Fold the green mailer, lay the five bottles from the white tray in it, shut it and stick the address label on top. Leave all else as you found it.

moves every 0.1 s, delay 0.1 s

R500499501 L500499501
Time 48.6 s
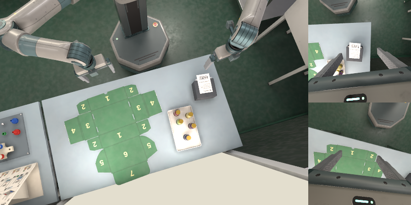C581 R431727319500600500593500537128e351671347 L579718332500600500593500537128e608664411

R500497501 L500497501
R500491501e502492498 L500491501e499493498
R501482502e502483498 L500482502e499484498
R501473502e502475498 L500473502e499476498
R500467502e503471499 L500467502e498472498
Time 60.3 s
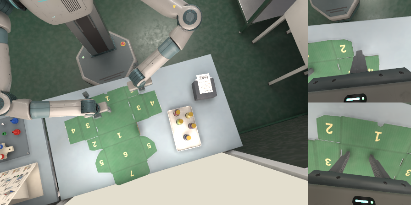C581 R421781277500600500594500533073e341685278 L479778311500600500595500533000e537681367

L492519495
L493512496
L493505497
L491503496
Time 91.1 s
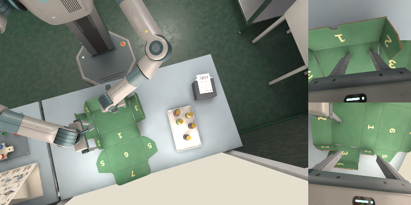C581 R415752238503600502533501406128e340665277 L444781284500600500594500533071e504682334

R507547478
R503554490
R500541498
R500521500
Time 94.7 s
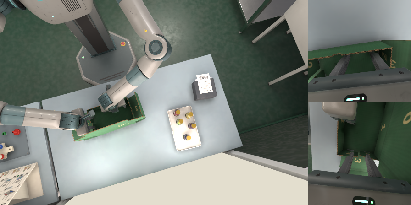C581 R410763260503600499533498406043e330666276 L444781284500600499595500532071e504682334

hold
hold
L502489501501500500491
L503464498501500500481
L504439495
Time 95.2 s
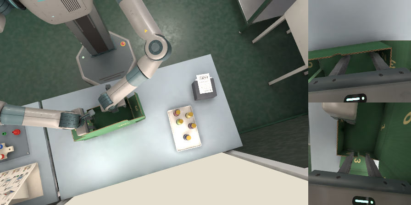C581 R410763260504600500533498406043e329666276 L444778284500600500595500532052e505680334

L503425494500500500490
L503424495
L506427495500500500480
L522440496500500501500e516464514
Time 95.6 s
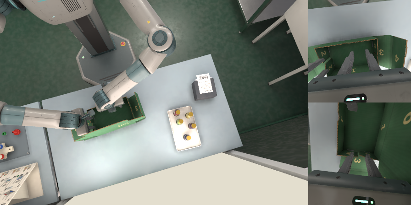C581 R410763260504600499533498406043e329666276 L446752282500600500595500532022e508664336

L541455497499500503485
L558474500499500505500
L567488503498500507495
L570497509497500509500
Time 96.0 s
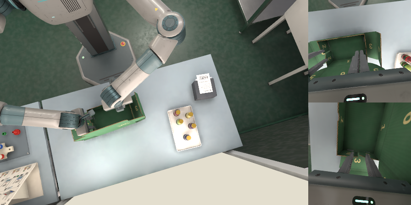C581 R410763260504600499533498405043e329666276 L463740281495600498594505532000e520659346

L569502514496500511500
L563510517495500514500e546521557
L555522518495500515500e539526555
L536541512495500515500e526536541
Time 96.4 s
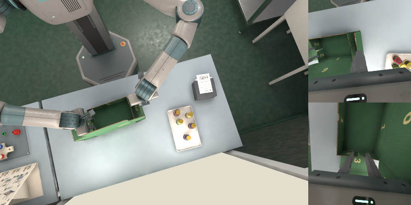C581 R410763260503600499533498405043e329666276 L485743286479598493592522531000e537665366

L516559505495500514510e514544526
L501569500495500513507e504548512
L494567498496500511523e499545507
L484538495497500508500e496527499
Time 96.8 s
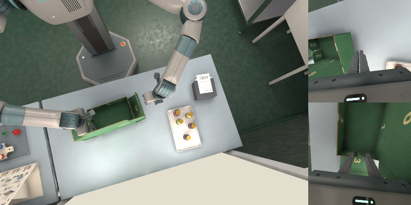C581 R410763260503600499533498405043e329666276 L489764287463592488587538529021e540681373

L473505490498499504524
L466483487
L463481487
L463487487
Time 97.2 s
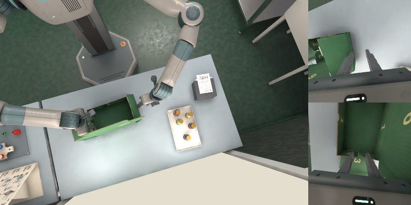C581 R410763260503600499533498406043e329666276 L479764284460591486586542530045e538682369

L463491487
L462492486
L462492486500501499506
L463498487497501496500
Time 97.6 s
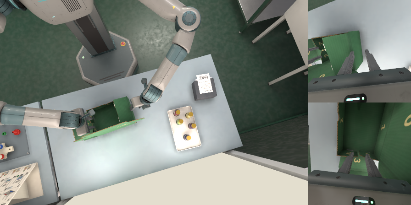C581 R409763259503600498533497406043e329666276 L469760280462591486586541530040e534680362

L466508490495501492507
L482515495492499487500e490492486
L494516498489498485500
L499516500488498484500
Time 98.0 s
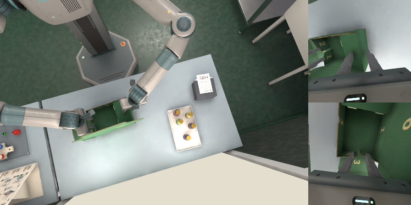C581 R410763259504600499533497406043e329666276 L460763277471594480590533527047e530679357

L501519501488498483490
L502518500485497482500
L505517500482496482493
L506516501480496482500
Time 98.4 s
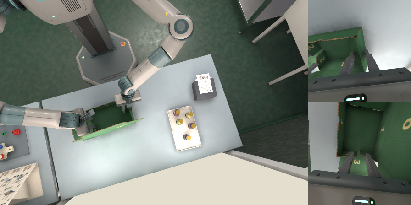C581 R410763259504600499533498406043e329666276 L461769278494592461595518526031e527679354

L506516501479495482491
L506511501480493481500
L506507501482492482500
L507504501488493486500
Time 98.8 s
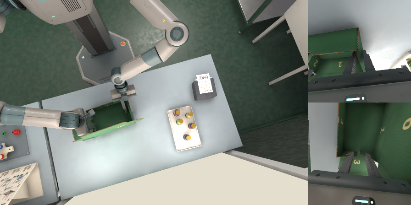C581 R410763259504600499533498406043e329666276 L461772278515579440595504529024e523689352

L507503501494496492483
L509503502
L510502502
hold
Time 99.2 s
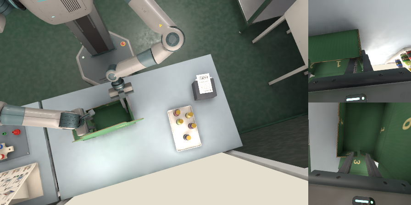C581 R410763259504600499533498406043e329666276 L462773278521574436595501532015e521692351

L509502502
hold
hold
hold
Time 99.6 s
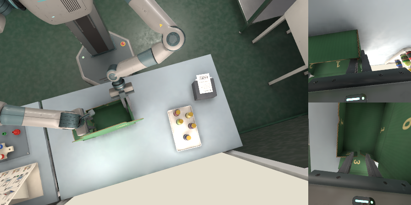C581 R410763259504600499533498406043e329666276 L463773278521574436595501532011e522692351

hold
hold
R503496509500492500494
R508481517499483499487
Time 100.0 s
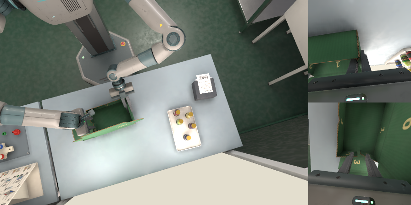C581 R410763260504600499535498406042e329666276 L463773278521574436595501532010e522692351

R515474522499472499500e504483501
R518473521498465498480
R519481519498460498500 L503500502501499499497
R521487517498459498493 L502500502501499499497
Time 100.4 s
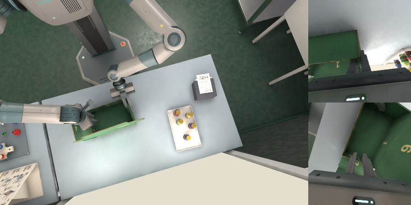C581 R416755267506600499567495426022e331661277 L464773278522574436595500532009e522692351

R523490514498459498500 L501500501501500499497
R525492512498459498494 L501500501500500500497
R529495509498459498500
R533497505498459499500e532506501 L500500501
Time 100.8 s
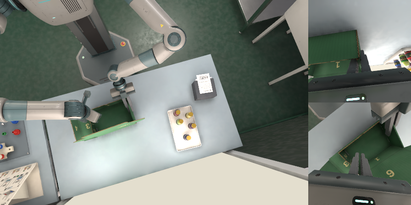C581 R425752271509600500594492468008e337661277 L465773278522574436595500532009e523692352

R539500500498459499500e538507503
R546503497498460498492
R556507498498464498500
R565507501498470498500
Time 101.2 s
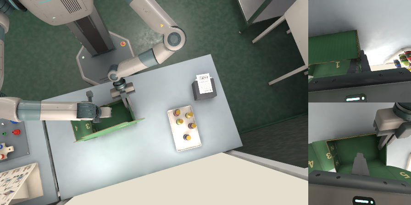C581 R440753270509600503598490515000e352664278 L464773278522574437595500532009e523692351

R571508508499480499500
R570509513499490499500
R549512511
R525515506
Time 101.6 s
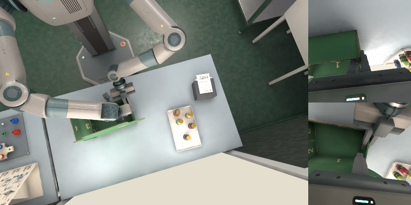C581 R463756273509599504594490533000e375671284 L465773278522574437595500532009e523692351

R506516501
R499515500
R499510501
hold
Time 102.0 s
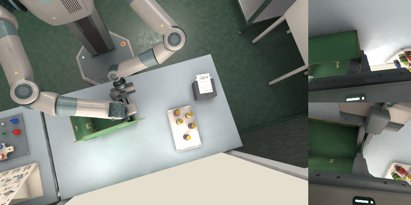C581 R465760273510599503594490532000e377673285 L465773278522574437595500532009e523692351

hold
R500511502
R500515502
R500519502
R500523502
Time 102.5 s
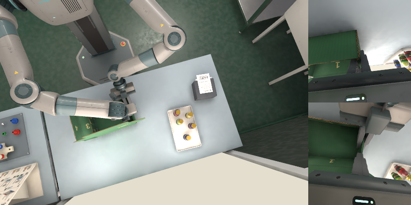C581 R465760273510599503594489532000e377674285 L465773278522574437595500532009e523692352

hold
R500523502 L499500500500500500510
R501501499500500500510 L501501499500500500505
R500501499500500500505
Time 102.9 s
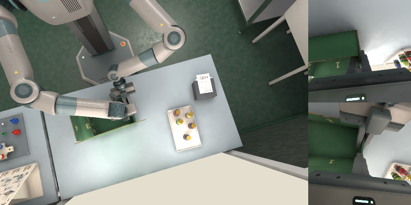C581 R465760273511599504594489532002e377674286 L464773279521574436595500532019e523692352

hold
L500499500
hold
R497505502 L499498501500500500497
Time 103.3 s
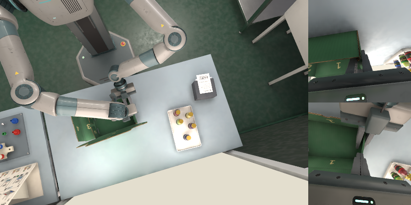C581 R466760272511599504594489532000e377674285 L465774278522574437595500532014e523692352

R495512502500500501500 L499498501500500500509
R494518503
R494518503
R494518503
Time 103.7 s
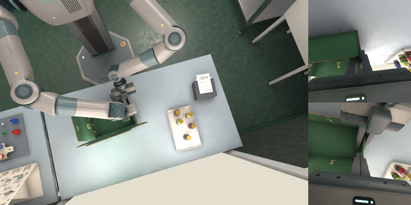C581 R466761272511599503594488532001e376674285 L465773278522574437595500533014e523692352

R494518503500500502500
hold
hold
hold
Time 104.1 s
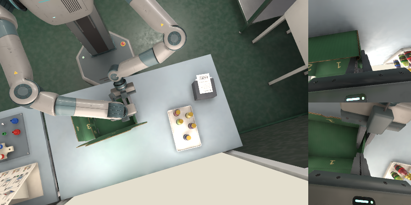C581 R466761272512599503594488532001e376674285 L465773278522574437595500533014e523692352

hold
hold
R495518504 L499500500500500500493
R495522504 L498500501500500500493
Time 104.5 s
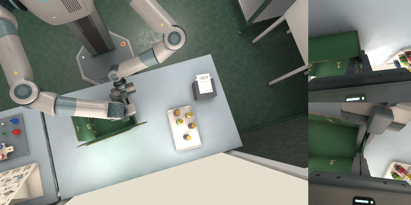C581 R466761272512599503594488532001e376674285 L465773278522574437595500533014e523692352

R495525504 L497500503500500500494
R495525503 L497502503500500499494
R495524503 L496505503500500499495
L496508503500500500495
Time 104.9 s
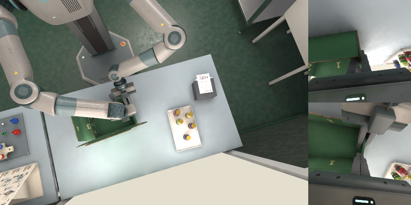C581 R465761272512599503594488532001e376675285 L465773278522574437594500533010e523692352

L496511503
hold
hold
hold
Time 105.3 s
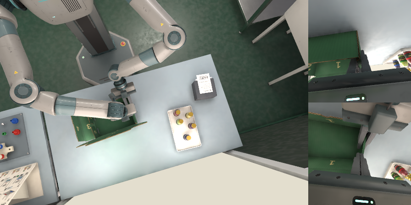C581 R465762272512599503594487533001e376675285 L465773278522573435594500533010e523693352

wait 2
L496511503502501500510
L496511503502501500504
hold
R495523503
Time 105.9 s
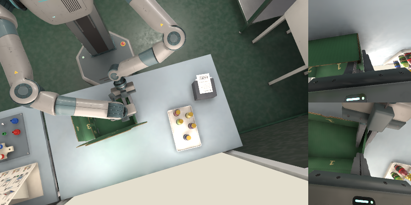C581 R465762272513599503594487533001e376675285 L465776280522574436595500532014e522694352

hold
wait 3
R495505503
R491488502500501504500
R472473498498501508500
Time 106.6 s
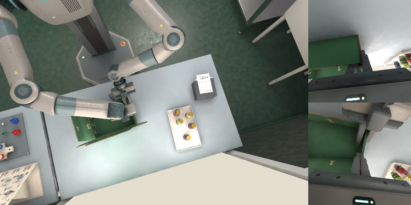C581 R465762272511599504594488533001e376675285 L465776279522574437595500532014e522694352

R451461493496501510500 L499498500500500500493
R433466488496500508500
R425478484
R422488480501500501500e431488483
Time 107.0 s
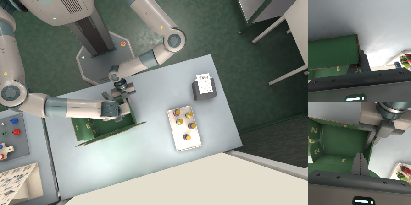C581 R449751270502600500595498532000e362664280 L465776279522574437595500532009e522694352

R422492479502500499500e426490487 L500500500500499500497
R423493480
R423493481501500498500
R424492481501500498500
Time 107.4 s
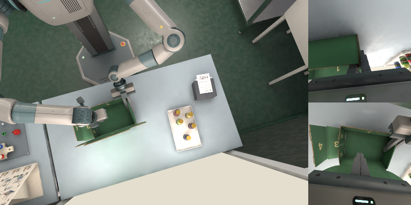C581 R422748262504600501595496532000e335661277 L465777279522575437594500533009e522694352

R424492481501500498500
R425494480502500496500
R427496480503500493500e424508515
R431504480505500487500e423516520
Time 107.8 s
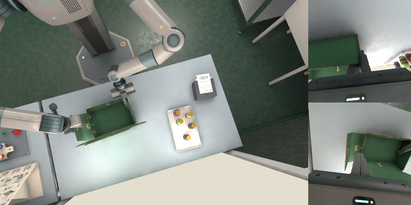C581 R396746255508600502594492532000e307661280 L465776279522574437594499533009e522694352

R439515481507500482500e427525524 L499499501
R461537488508500478500
R484552495508500478500
R498544500505500484500
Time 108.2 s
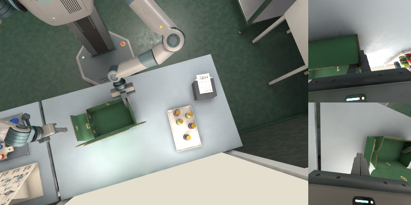C581 R377753250530595511590468531000e286673288 L464776279523574437594499533009e522694351

hold
hold
hold
hold
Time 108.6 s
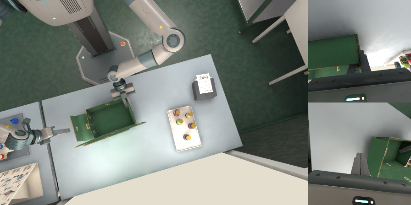C581 R377762249540591514586458530000e284678289 L464776279522574437594499533009e522694351

hold
R501500501
L501499501
R502499503 L502499502
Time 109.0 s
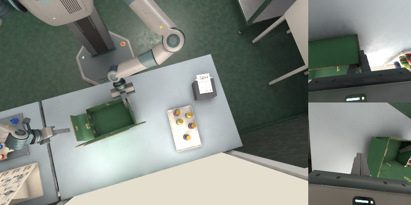C581 R377762249540591513586458530000e284678289 L464776279522574437594499533009e522694351

hold
hold
hold
hold
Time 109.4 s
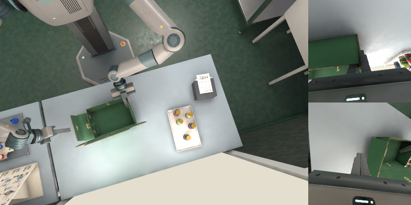C581 R378762250540591513586458530000e284678289 L465776279522574437594499533009e522694352

R512518502
R524533504501500499517
R531524508
R532500510500501499534e523501490
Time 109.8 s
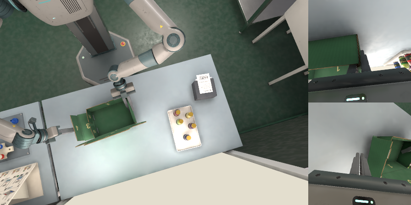C581 R384770251540590515586457529017e289683287 L465776279522574437594499533009e522694352

R529481510
R527478511499500500507
R526481511
R527486511 L500499501
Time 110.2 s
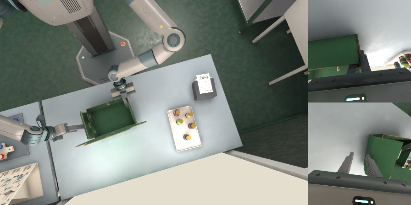C581 R394764254540591514586458529045e294679284 L465776279522574437594500533009e522694352

R529490511
R530493512
R533493512
R534493514499500500506e529495491
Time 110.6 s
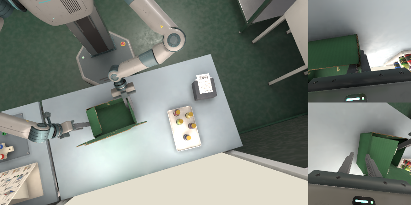C581 R403762257539591513586458529042e301678282 L466776279522574437594500533009e523694353

R533497514496500502500
R527506512491500504504 L494498499500501499504
R514514506486501505500
R506515503482502505496
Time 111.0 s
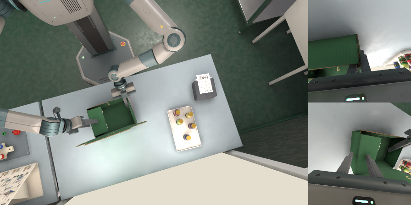C581 R413763260536593505588465532048e310675279 L465777279522574437595499533009e522694352

R501515501480502505500 L499498501
R500515501479502505492
R498516500478502503493
R497521500476503502490
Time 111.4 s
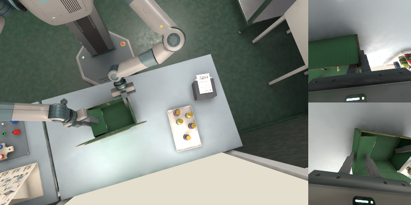C581 R413765260531593480590478537041e312673278 L465777280523574437594499533009e522694352

R495526499474504502500
R498521499473504501487
R498512500474506502500
R498510501476507502500
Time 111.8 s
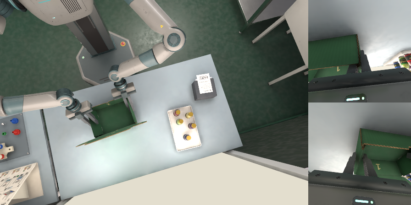C581 R411771259526582449593493537026e317682278 L465776279523574437594499533009e522694352

R498507501484506502500
R498505500492503501490
R496503499498501500490
R495503499500500500490
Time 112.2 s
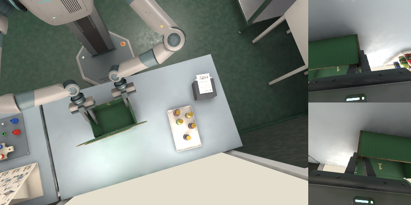C581 R410772259522574436595499533021e321688279 L465777279522574437594499533009e523694352

R495503499501500500490
R496502500501501501491
R497502500500501501492
R499501500500500501493
